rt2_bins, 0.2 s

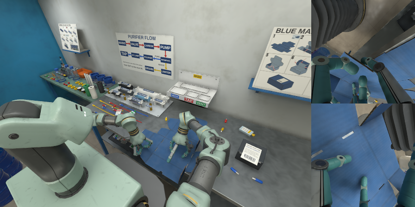R 462 -25 24, -48 0 -88, -45 86 25, 116, tips 0 -39 142, 97 56 127, -38 25 143. L 378 155 34, 1 -31 -95, 32 90 -28, 10, tips 0 2 148, 17 -10 108, -16 -10 108. Base. Camera 22 -254 784, 63 50 -59, 57 -82 -8

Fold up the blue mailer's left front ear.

0 128 128 128 128 128 128 31 128 128 128 128 128 128 128 128 128 129 103 135 128 128 128 237 128 127 127 128 128 128 128 128 128 128 128 128
